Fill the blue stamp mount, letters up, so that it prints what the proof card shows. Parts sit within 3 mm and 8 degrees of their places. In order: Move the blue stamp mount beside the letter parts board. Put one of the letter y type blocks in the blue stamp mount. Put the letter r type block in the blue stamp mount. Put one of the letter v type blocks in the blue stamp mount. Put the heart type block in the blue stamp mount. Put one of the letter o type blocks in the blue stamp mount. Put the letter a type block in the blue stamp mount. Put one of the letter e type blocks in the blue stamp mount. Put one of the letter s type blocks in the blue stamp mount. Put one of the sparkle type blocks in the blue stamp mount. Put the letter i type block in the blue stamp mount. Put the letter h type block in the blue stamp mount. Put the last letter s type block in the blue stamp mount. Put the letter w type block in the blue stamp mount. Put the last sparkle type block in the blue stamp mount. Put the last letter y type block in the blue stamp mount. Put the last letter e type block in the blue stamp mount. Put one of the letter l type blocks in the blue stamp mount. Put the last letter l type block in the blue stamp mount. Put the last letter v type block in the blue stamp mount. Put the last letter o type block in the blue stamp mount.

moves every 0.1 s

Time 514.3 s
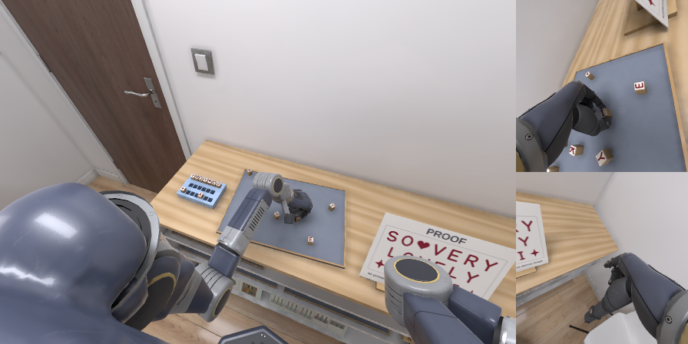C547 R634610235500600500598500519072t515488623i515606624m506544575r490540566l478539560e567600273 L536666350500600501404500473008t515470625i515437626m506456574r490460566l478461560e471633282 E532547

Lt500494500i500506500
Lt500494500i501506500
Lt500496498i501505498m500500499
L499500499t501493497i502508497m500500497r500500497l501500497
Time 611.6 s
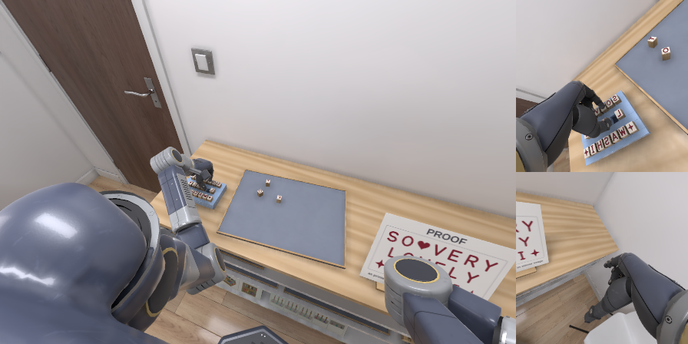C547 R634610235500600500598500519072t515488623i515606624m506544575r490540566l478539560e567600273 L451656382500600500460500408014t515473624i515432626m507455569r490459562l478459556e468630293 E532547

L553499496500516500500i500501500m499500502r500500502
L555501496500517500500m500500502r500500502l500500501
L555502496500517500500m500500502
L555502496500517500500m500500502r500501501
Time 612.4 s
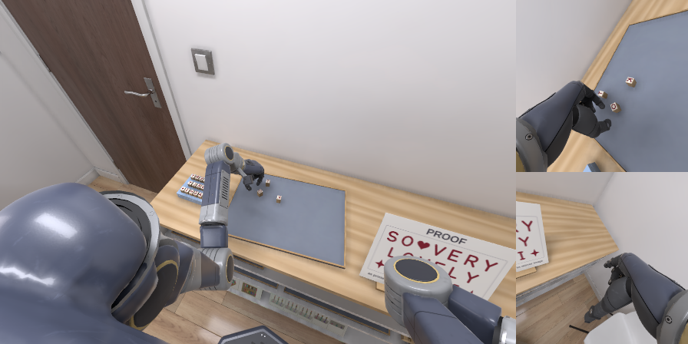C547 R634610235500600500598500519072t515488623i515606624m506544575r490540566l478539560e567600273 L498657379499600500421499439013t515473624i515433626m506456573r490460566l479461559e473629293 E532547

L514510499501505499500m500501501
L505508498
hold
hold
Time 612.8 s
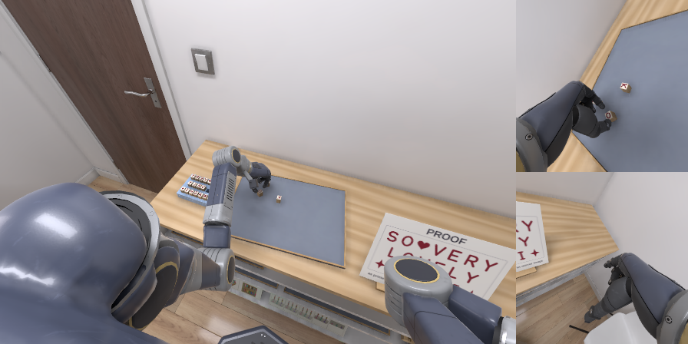C547 R634610235500600500598500519072t515488623i515606624m506544575r490540566l478539560e567600273 L502661379500600500418500443013t515473624i515434626m506456574r490460566l478461560e473629292 E532547

hold
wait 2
L498499500
hold
hold
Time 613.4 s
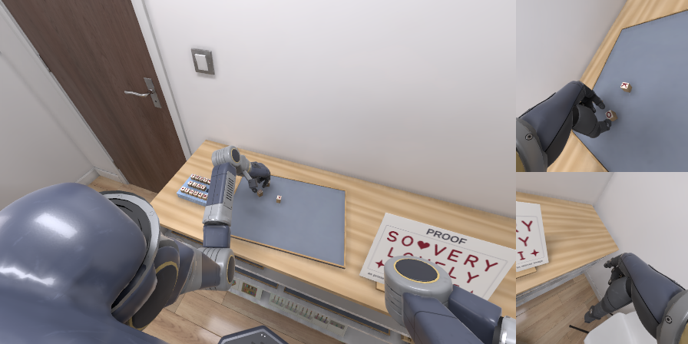C547 R634610235500600500598500519072t515488623i515606624m506544575r490540566l478539560e567600273 L502661379500600500418500443013t515473624i515434626m506457574r490460566l478461560e473629293 E532547

hold
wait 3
L500505498t500501500i500499500
L500511497499499500500
L500513498
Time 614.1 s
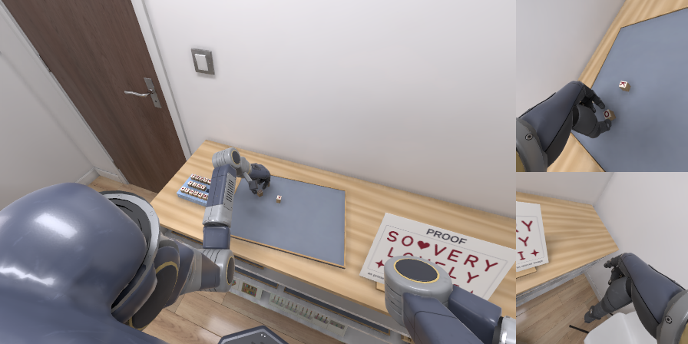C547 R634610235500600500598500519072t515488623i515606624m506544575r490540566l478539560e567600273 L502663378500600500418500442014t515474624i515433626m506457574r490460566l478461560e473630292 E532547

L500511499
L500507499
hold
hold
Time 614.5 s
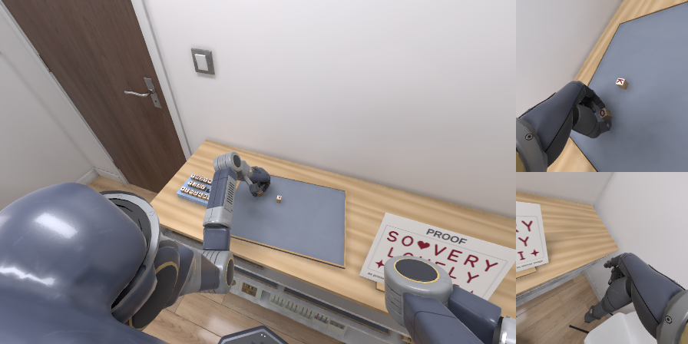C547 R634610235500600500598500519072t515488623i515606624m506544575r490540566l478539560e567600273 L502666378500600499418500442014t515474624i515433626m506456574r490460566l478461560e473630291 E532547

hold
L499499499t500495500i500506500
hold
Lt500495500i500506500
Lt500496500i501507500
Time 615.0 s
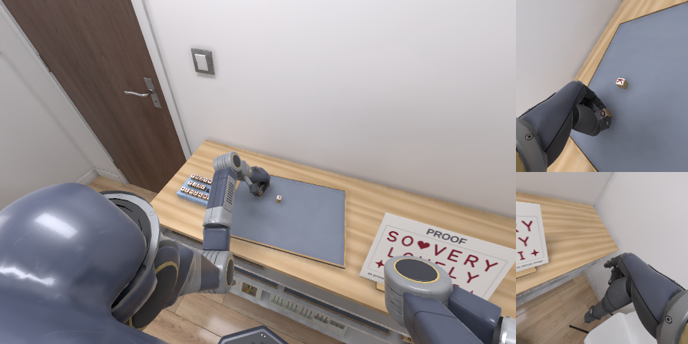C547 R634610235500600500598500519072t515488623i515606624m506544575r490540566l478539560e567600273 L502666378500600499418500442007t515470624i515438626m506456574r490460566l478461560e473630291 E532547

Lt501500500i500503499
Lt501496499i501506498m500500499r500500499l501499499
Lt501493498i501508497m500500497r500500497l501499497
Lt500492498i501506498
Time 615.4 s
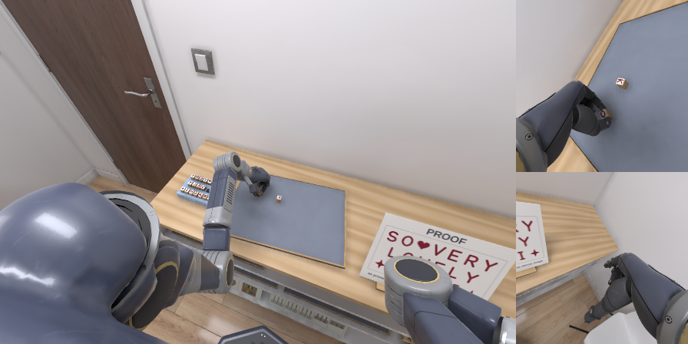C547 R634610235500600500598500519072t515488623i515606624m506544575r490540566l478539560e567600273 L502666378500600499418500442006t515469624i516440625m506456572r490460564l479460558e473630291 E532547

L500495499t500491498i501507498m500500497r500500497l500500497
L500486499m500500497r500500497
L497475500501499500500t501492498m500500497r500500497l500500498
L492466500500497500500
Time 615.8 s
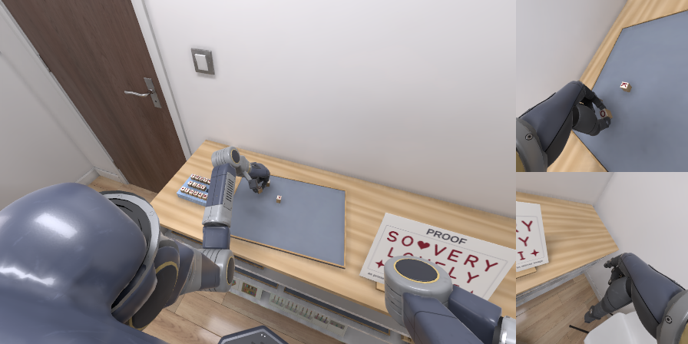C547 R634610235500600500598500519072t515488623i515606624m506544575r490540566l478539560e567600273 L502661378500600500419500442005t515469624i516440626m507456569r490460561l479460555e473630292 E532547

L479470500500493500500m500500497r500499498l500499498
L460484500500488500500
L447495500500484500500
L443498500500482500500m500499497r499499498l500499499
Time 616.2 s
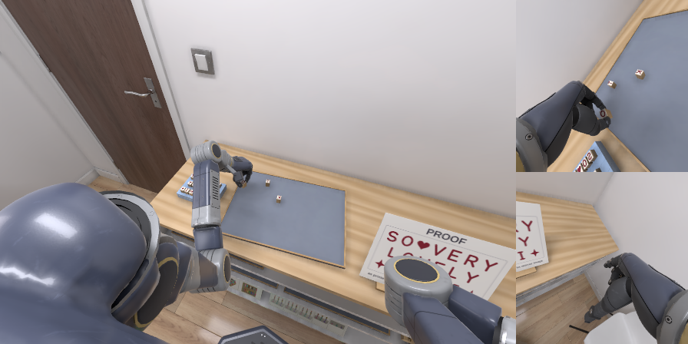C547 R634610235500600500598500519072t515488623i515606624m506544575r490540566l478539560e567600273 L483652379500600500432500426005t515469624i516440626m507456566r490459559l478459553e471630292 E532547

L443499500500481500500
L444499501500482500500
L448499501500483500500
L453500500500485501500
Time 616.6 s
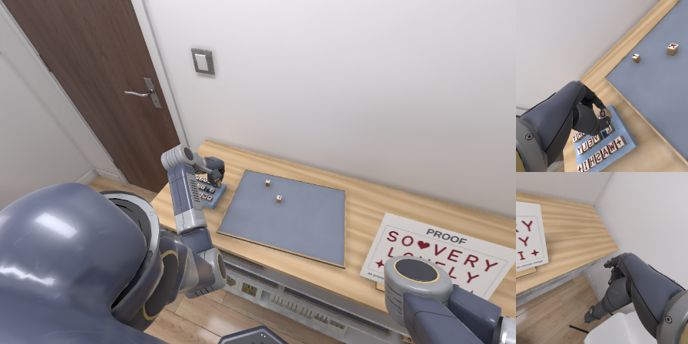C547 R634610235500600500598500519072t515488623i515606624m506544575r490540566l478539560e567600273 L462652379501600500452500412006t515469624i516440626m507455564r490459558l478459552e468631291 E532547

L462502500500488501500
L476506500500492500500
L488507500500496500500
L496504499
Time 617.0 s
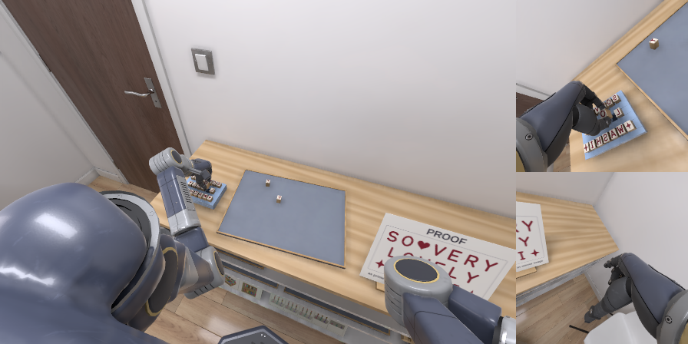C547 R634610235500600500598500519072t515488623i515606624m506544575r490540566l478539560e567600273 L451655380500600500464500407006t515469624i516440626m507455564r490459558l478459552e467631291 E532547

hold
L500499499500500501500
hold
hold
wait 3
